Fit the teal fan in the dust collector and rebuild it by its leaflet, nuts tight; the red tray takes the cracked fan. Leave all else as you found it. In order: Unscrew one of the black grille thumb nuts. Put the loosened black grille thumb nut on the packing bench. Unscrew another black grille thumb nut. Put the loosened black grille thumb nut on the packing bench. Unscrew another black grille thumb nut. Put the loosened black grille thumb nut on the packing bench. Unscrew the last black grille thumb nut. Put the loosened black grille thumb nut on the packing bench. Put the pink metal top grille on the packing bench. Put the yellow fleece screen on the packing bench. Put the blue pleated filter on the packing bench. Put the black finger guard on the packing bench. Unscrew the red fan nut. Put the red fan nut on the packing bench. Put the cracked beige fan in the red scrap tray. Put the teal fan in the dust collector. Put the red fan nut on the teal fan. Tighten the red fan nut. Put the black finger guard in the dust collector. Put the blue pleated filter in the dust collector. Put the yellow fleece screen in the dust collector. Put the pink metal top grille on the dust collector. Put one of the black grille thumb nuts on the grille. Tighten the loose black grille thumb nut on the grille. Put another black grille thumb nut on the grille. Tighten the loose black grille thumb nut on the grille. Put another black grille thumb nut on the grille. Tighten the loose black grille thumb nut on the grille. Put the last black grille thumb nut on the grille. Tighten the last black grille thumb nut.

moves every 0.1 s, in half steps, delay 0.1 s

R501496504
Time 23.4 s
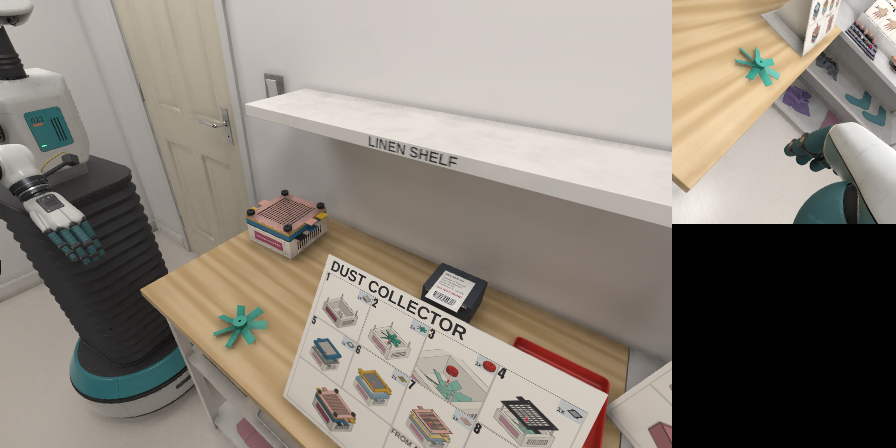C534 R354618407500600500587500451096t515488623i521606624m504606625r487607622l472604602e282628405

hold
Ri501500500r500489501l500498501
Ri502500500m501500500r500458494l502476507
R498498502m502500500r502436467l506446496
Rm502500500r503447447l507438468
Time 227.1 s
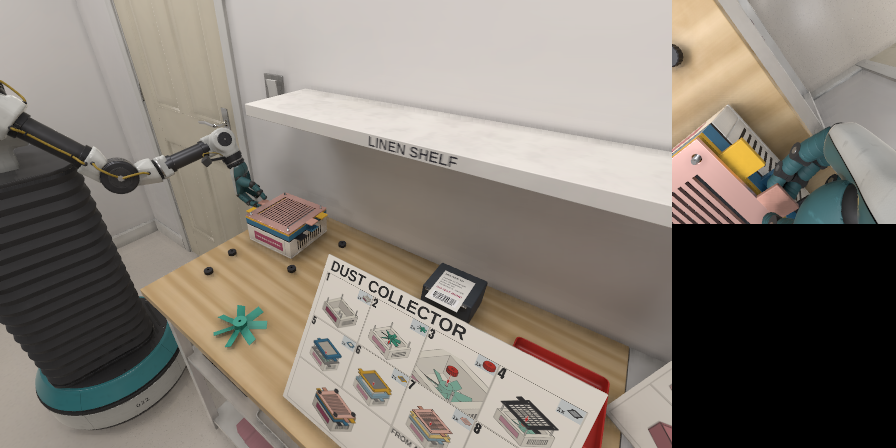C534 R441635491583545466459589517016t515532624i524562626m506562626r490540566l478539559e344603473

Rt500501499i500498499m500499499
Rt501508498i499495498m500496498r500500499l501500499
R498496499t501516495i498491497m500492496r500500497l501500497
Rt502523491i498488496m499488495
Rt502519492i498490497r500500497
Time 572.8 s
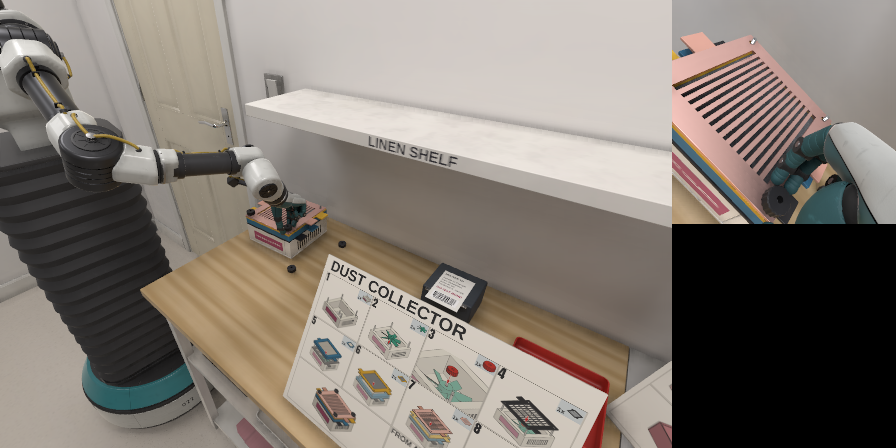C534 R467633449500600500538500592031t515524624i523570625m507570625r490540566l479539560e389559398

R500496500500420500500i500496500m500495500
R497496503499430502500t499503501i501500500m499500500
R494496504499458502500t499503501i500501500m500501500
R494496500497500501500t500503500
R495496496498544499500i500497500m500497499
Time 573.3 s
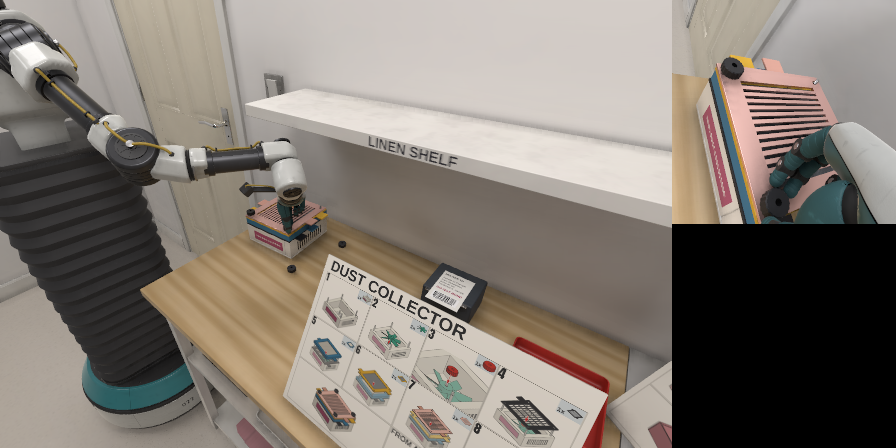C534 R468633449500600501483499598023t515528625i524568625m506566626r490540566l479539560e398566417

R495496496498572499500t501510497i499493499m500493498r500500498l500501498
R494496500500578500500t502518494i499488497m499488496r500500497l501500497
R495496502501570498500t502523491i498487496m499486495
R497496501501562498500r500500497l501501497
R497496501501560498500r500500497l501500497
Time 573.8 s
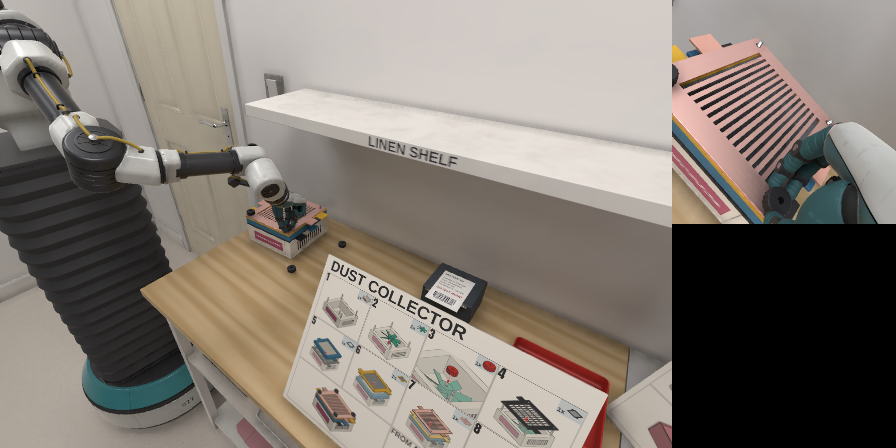C534 R467633449500600499539501592016t514533623i524564625m506564625r490540563l479539557e390560400

R497496501500558500500t503521492i498488496
R497494503500556500500t502516495i499491497m500490496r500500497l500500498
R497496503501556498500m500489496l500500498
R497496503501558498500t502514496i499492498m500490497r500500497l500500498
R497494503501560498500t502517494i498491498m500490496r500501498l500501498
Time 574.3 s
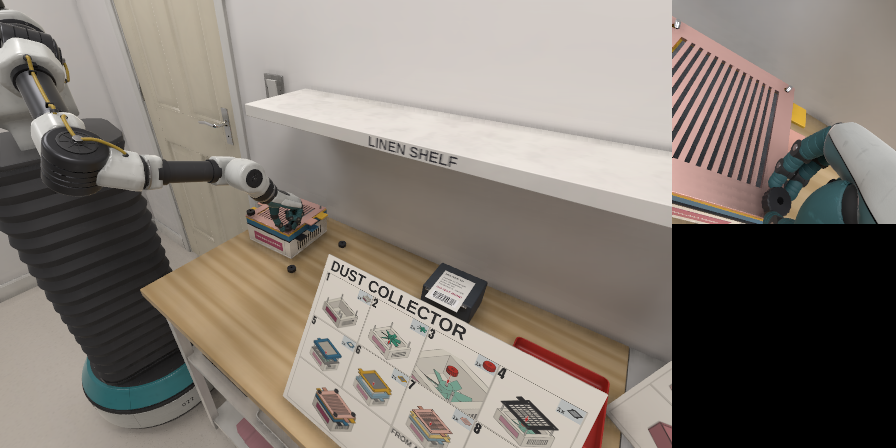C534 R467633449500600500579500561016t515532624i524564625m506564625r491540559l479540553e384558393

R497496503500570500500t502515495i498492498
R499496504498582499500t502516494r499501499
R499496504498594499500t502517494i499490497m500489495r499501499l500501499
R499496504498608499500
R499496502500618500500t502518494r500501499l500501499
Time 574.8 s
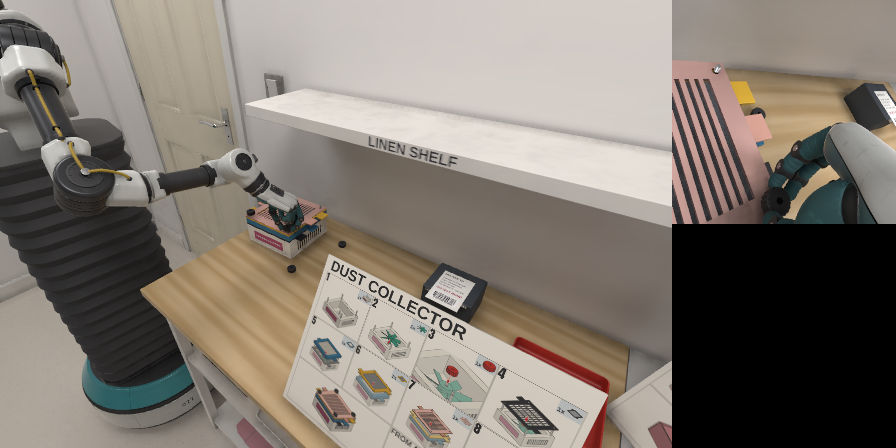C534 R467633449500600500600500496016t515532624i524564625m507564625r490541557l479541551e376574401

R501496503500622500500i498491497r500501499
R501496503497622501500r500502499
R500496504497620501500t502518494
R499494504497602501500t501511497i499495499m499494498r500501500
R499494502497558501500t500502500i500499500m500499500r500499500
